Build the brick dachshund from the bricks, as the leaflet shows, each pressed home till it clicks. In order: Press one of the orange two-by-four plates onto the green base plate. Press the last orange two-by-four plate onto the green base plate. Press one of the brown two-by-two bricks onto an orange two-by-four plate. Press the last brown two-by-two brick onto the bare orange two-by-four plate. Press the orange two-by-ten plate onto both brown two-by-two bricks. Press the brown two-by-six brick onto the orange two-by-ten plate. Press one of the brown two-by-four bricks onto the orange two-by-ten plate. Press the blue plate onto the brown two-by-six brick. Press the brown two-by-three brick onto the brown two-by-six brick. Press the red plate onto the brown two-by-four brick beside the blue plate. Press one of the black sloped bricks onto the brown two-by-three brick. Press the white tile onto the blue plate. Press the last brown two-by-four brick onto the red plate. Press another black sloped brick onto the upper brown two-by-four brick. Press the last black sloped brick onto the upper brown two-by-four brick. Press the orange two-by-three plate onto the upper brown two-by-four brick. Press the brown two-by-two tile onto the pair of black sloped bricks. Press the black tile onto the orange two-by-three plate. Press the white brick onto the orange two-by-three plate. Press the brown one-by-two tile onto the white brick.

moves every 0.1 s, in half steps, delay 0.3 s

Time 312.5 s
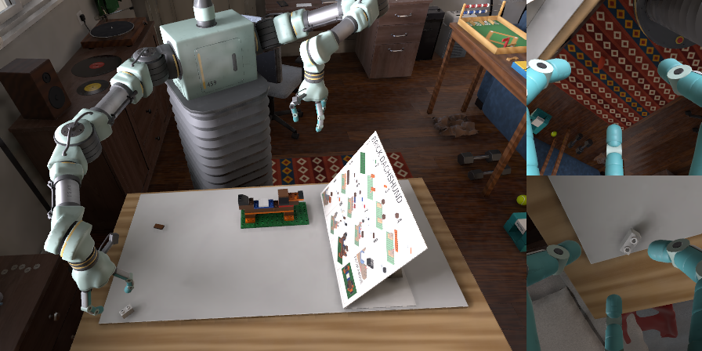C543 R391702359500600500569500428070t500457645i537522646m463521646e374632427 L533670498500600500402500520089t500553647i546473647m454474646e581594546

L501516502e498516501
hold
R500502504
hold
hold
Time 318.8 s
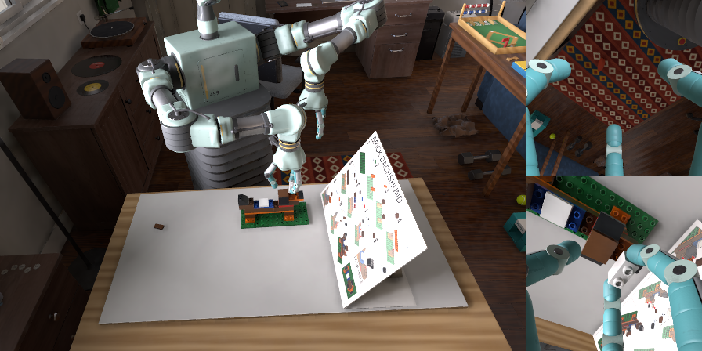C543 R510689439500600500600500503044t500457645i523509650m480509650e440628431 L533676498499600500402499520089t500553647i546473647m454474646e581601546

R498502501
hold
hold
hold
hold
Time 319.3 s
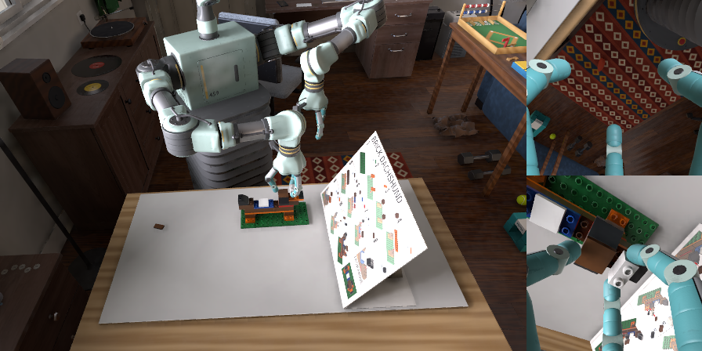C543 R511692439500600500600500504044t500457645i523509650m480509650e440630431 L533676498499600500402499520089t500553647i546473647m454474646e581601546

R496502500
R493502499
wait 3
R496502500
R495504498501496497500
R492508497505494496500
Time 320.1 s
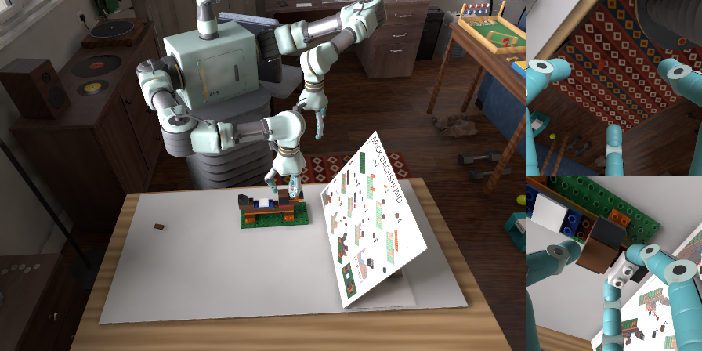C543 R510692439500600500600500504044t500457645i523509650m480509650e440630430 L533676498499600500402499520089t500553647i546473647m454474646e581601546

R492510497505494496500
R490512498
R493510499
R494510500
R496508502
R496508502
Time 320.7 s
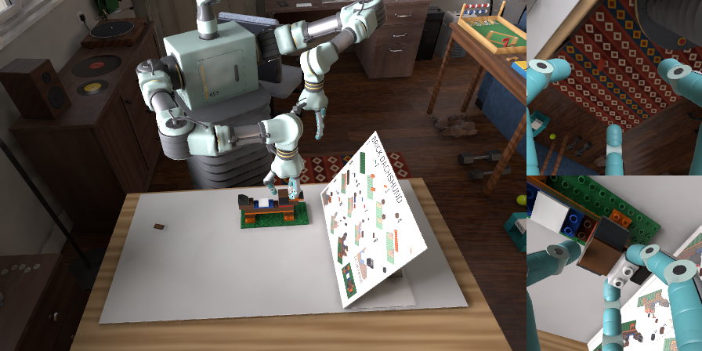C543 R509693438502600502600498506044t500457645i523509650m480509650e438632429 L533676498499600500402499520089t500553647i546473647m454474646e581601546

hold
R494504502
R494506502
R496512502
R498516501
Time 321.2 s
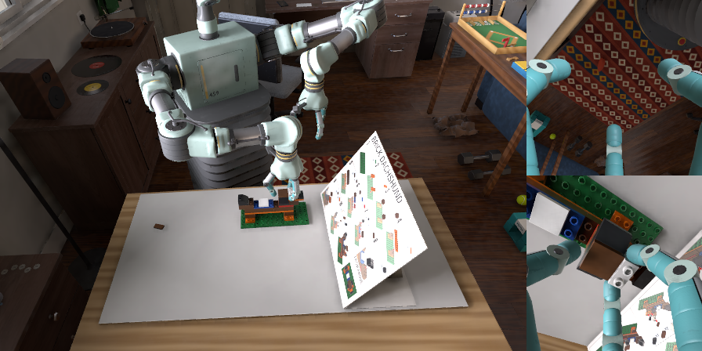C543 R509694438502600502600498506044t500457645i523509650m480509650e437633429 L533676498499600500402499520089t500553647i546473647m454474646e581601546

R498520501
hold
R496512502
R496504502
R496496502
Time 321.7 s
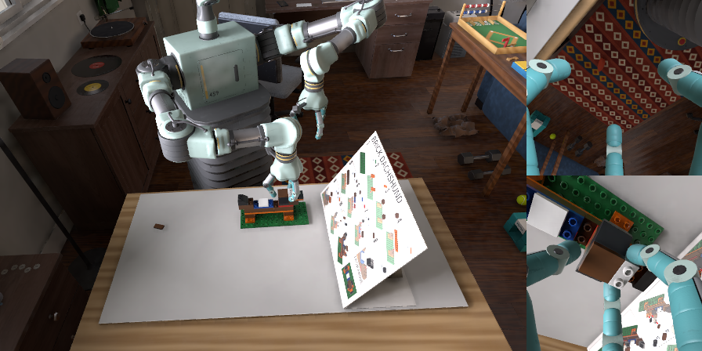C543 R509696438503600502600497506043t500457645i523509650m480508650e437634429 L533676498499600500402500520089t500553647i546473647m454474646e581601546

R496494502
R496496502
hold
hold
hold
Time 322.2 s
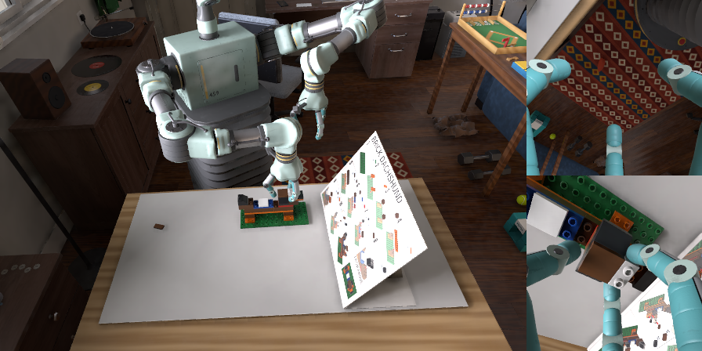C543 R509695438502600502600498506044t500457645i523509651m480509650e437634429 L533676498499600500402499520089t500553647i546473647m454474646e581601546

hold
hold
R498498501
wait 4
Ri510506500m491505500
Ri509505500m493504499
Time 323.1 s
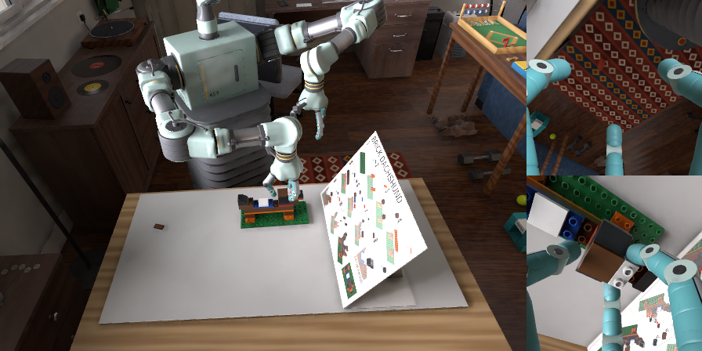C543 R509695438502600502600498506044t500457645i523509651m480509650e437633429 L533676498499600500402499520089t500553647i546473647m454474646e581601546

Ri509505500
Ri507505499m493505499
Ri505505498m494506499
Ri503505498m494506498
Ri500503497m496504498
hold
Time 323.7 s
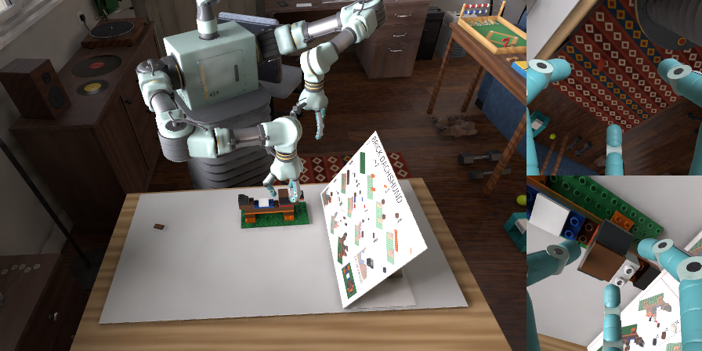C543 R509695438502600502600498506060t500457645i534517650m470515649e437633429 L533676498499600500402499520089t500553647i546473647m454474646e581601546

hold
Rm499501500
hold
R496504502
hold
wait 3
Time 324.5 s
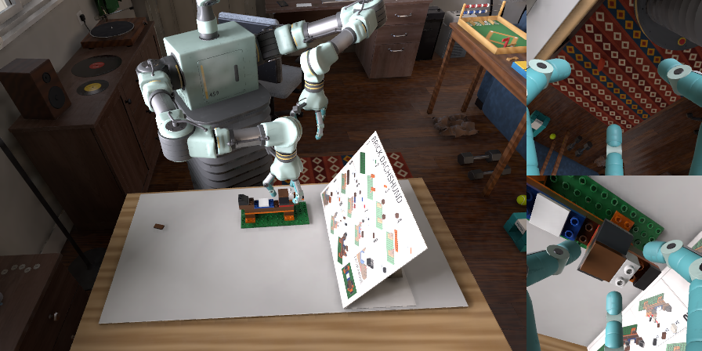C543 R509695438502600502600498506065t500457645i534519647m466520647e437633429 L533676498499600500402499520089t500553647i546473647m454474646e581601546

R496474502t500506494i497498490m503498490
R489450500t500510490i494497486m506496486
R451446497500498500500t500510491i498499496m502499496
R404468495500496500500t500509497i493496499m507496499
R362498491500494500500t500498500i499499496m501500496
R341518489500494500500t500496500
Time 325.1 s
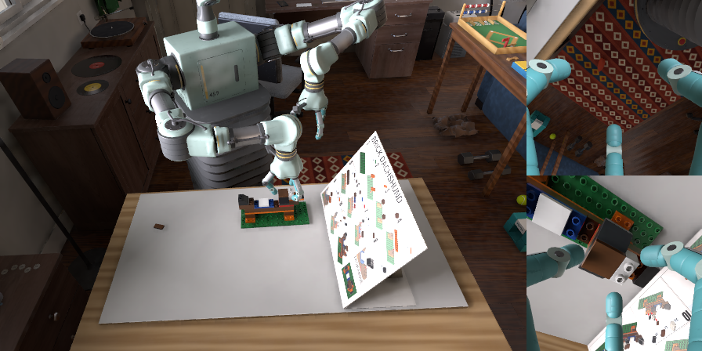C543 R507689438502600502600498507050t500467636i529517636m471516636e436629429 L533676498499600500402499520089t500553647i546473647m454474646e581601546

R335530490499494503500t500498497m498501496
R336534491499492503500t500506495i495497496m505497496
R337532491499492503500t500502498i501501500m499500500
R337532491499492503500
R337532491499492503500t500498500
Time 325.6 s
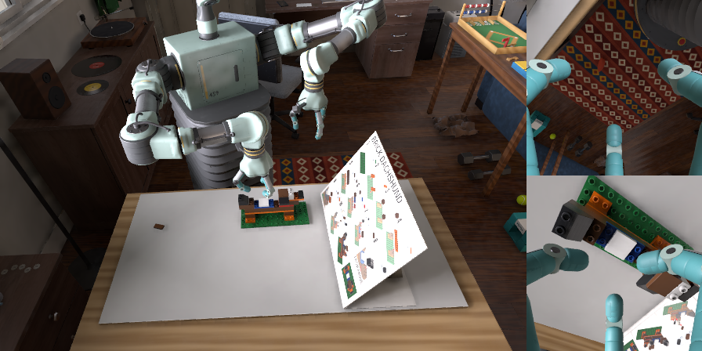C543 R480691437502600502599498510048t500467634i527515632m473516633e407631422 L532676498499600500402499520089t500553647i546473647m454474646e581601546

R336534491499490503500
R336534491501490502500
R337532491498492501500
R337532491498492501500
R342534491498492501500e352500582
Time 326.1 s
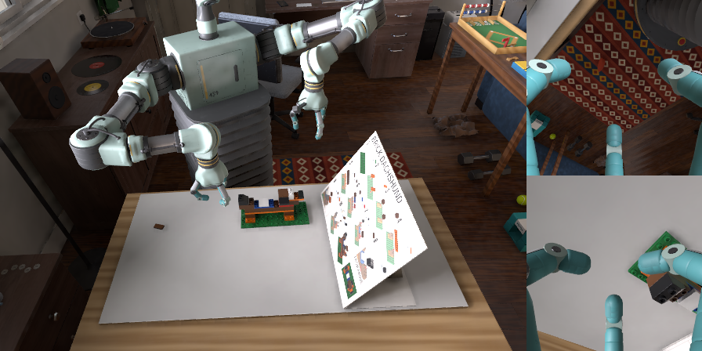C543 R446697435501600501599499517048t500469632i528516633m472516633e373634427 L533676498499600500402499520089t500553647i546473647m454474646e581601546

R353538493e373498584
R371544494499494503500
R403554496
R431562497
R462558499
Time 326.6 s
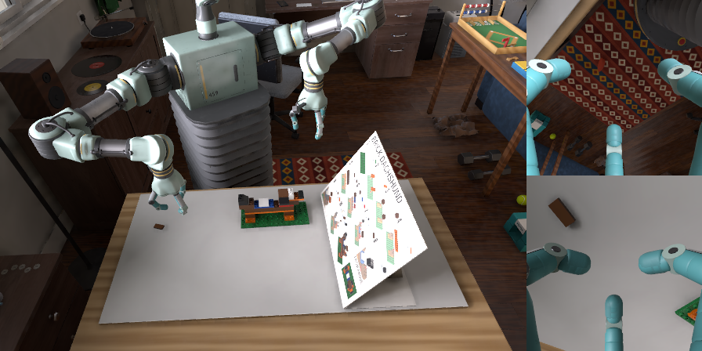C543 R414704434501600500597499522048t500468632i528516633m472516633e342634444 L532676498499600500402500520089t500553647i546473647m454474646e581601546

R483548501
R496530502
hold
R502506504500498500500
hold
